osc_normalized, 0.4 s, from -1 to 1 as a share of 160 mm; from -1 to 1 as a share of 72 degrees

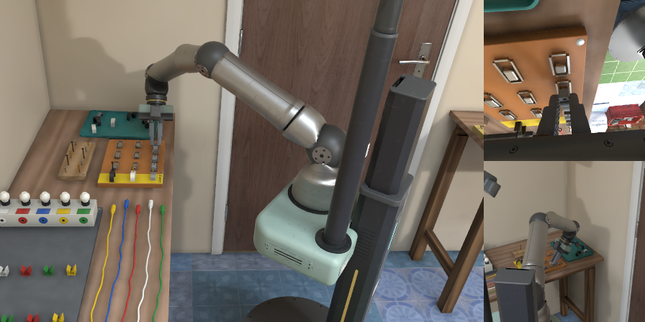R 612 4 51, -35 46 -82, -80 -59 0, 12. Base. Camera -283 1067 866, 40 -75 -53, -85 -52 8

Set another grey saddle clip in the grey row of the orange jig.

[0.004, -0.003, -0.091, 0.000, 0.000, 0.000, 0.88, 0.000, 0.000, 0.000]
